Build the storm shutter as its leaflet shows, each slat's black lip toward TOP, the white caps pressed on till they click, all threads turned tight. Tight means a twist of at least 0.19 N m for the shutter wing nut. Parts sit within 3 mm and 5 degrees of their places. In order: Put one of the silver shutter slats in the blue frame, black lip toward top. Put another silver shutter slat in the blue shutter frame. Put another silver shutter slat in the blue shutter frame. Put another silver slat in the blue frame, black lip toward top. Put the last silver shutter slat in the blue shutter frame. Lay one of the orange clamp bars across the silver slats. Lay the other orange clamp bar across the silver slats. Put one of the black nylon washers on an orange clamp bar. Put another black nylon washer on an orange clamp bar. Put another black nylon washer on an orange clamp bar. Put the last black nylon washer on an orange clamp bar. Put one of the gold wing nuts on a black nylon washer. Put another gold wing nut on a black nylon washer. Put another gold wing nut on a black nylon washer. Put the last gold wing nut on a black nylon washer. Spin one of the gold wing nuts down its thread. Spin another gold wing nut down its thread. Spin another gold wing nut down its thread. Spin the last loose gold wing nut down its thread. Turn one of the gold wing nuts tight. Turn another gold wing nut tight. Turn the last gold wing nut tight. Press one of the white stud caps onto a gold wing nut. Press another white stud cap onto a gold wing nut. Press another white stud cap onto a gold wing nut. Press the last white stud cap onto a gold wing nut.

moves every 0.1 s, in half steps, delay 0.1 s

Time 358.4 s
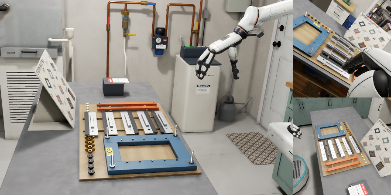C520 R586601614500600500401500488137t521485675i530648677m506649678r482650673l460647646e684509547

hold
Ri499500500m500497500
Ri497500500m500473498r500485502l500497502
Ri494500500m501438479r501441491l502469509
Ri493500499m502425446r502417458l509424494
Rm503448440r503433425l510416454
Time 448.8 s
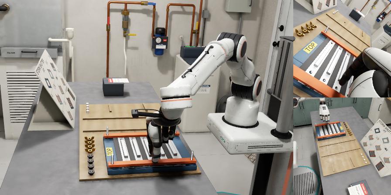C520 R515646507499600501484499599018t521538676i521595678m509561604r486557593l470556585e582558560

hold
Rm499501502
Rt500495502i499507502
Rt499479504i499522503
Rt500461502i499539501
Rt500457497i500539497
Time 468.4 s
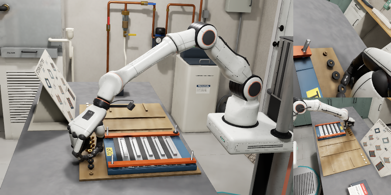C520 R457663522500600500436500423006t524545654i526582655m509562594r486558584l470558576e560554591

R506450515500490500500t501504499i501496499r499502498
R511432526500482500500m500502498l500501499
R513422540500474500500
R517424555500464500500r500502499
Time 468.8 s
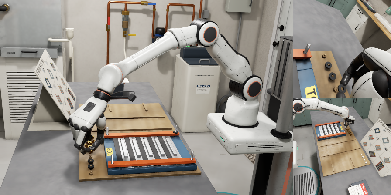C520 R458654524500600500442500418007t524545654i526582656m509563591r486559581l469559574e562550594

R520436563500456498500
R522454572501448496500
R526478578501444496500
R524500576501448496500
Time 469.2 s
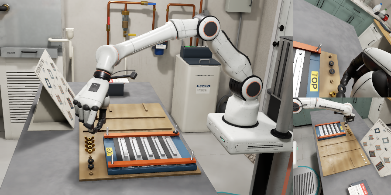C520 R462640539498600500476499403007t524545654i526582656m509564590r486561581l469559573e562547603

R521514569501454494500
R515518551501466494500
R508516529501480496500
R506510513503490496500
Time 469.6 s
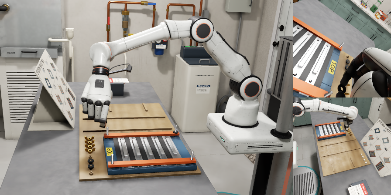C520 R466642552499600499506499400007t524545654i526582656m509564590r486561581l469559573e558551606

hold
R502498502
hold
hold
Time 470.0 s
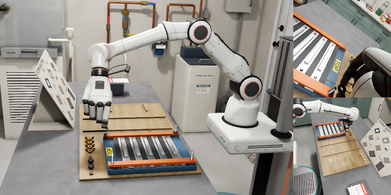C520 R466643553500600500509500400007t524545654i526582656m509564590r486561581l469559573e557552606

R510504503
R517508506
R516510504
R510508501
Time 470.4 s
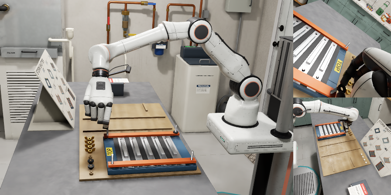C520 R468645554500600500509500400007t524545654i526582656m509564590r486561581l469559573e558550606

R504508499
R500506498
R500506498
R500504498i501495498
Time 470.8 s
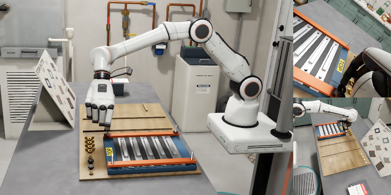C520 R469647553500600500509500400007t524545654i526582656m509564590r486561581l469559573e558551606

R502506498
R502506500
hold
hold
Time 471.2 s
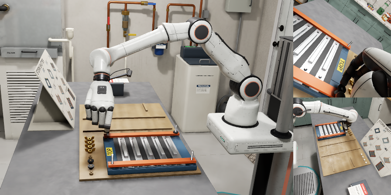C520 R469648553500600500509500400007t524545654i526582656m509564590r486561581l469559573e557551606

hold
R500490502
R496482501
R494476501
R492476501
